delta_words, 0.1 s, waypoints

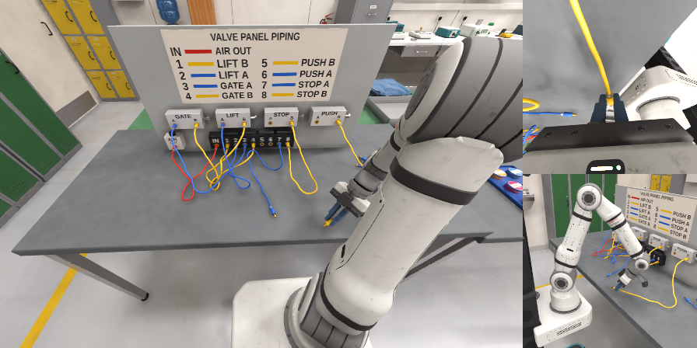R 231 552 324, -45 85 -27, 51 0 -86, 13. Base. Head -3 46. Camera 597, 0 72 70, 100 0 0

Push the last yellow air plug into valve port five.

R left 31 up 62 away 25 cw 14 close 12 B500500500 E501500
